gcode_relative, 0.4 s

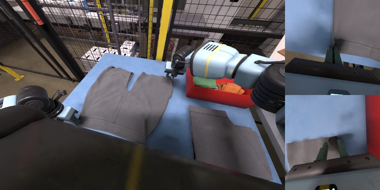R 695 -45 51, 37 9 -92, 10 -99 -6, 31. L 269 388 22, 2 -11 -99, 12 -99 11, 3. Base. Head 14 54. Camera 187 18 494, 56 14 -81, 25 -97 0

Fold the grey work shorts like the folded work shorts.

T1 G91 G1 X2.1 Y0.0 Z-32.4 A-0.6 B0.1 C0.5 S31.4
T2 G91 G1 X0.0 Y0.0 Z0.0 A0.0 B0.0 C0.0 S4.6
